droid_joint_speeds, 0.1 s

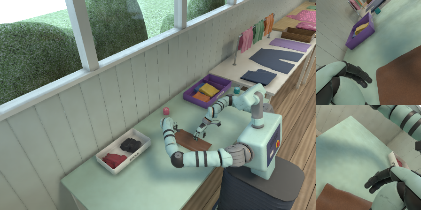R joints 84 37 -59 120 86 -76 53, 407 76 103, -3 9 -100, 37 93 8, 49, tips 12 8 104, 18 69 106, 3 69 106. L joints 80 59 -54 88 124 -71 -8, 588 129 103, -2 -9 -100, -36 93 -7, 48, tips 13 -9 105, 18 -69 105, 3 -70 105. Torso joints 158. Base. Camera -154 1128 1267, 53 -60 -59, -77 -64 -5

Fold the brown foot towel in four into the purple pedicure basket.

[-0.02, 0.23, 0.03, 0.20, -0.16, -0.13, 0.67, 0.40, 0.000, 0.000, 0.000, 0.000, 0.000, 0.000, 0.000, 0.000, 0.000, -0.03, 0.21, -0.07, 0.37, -0.37, 0.37, 0.72, 0.40, 0.000, 0.000, 0.000, 0.000, 0.000, 0.000, 0.000, 0.000, 0.000, 0.000, 0.000, 0.000, 0.00]
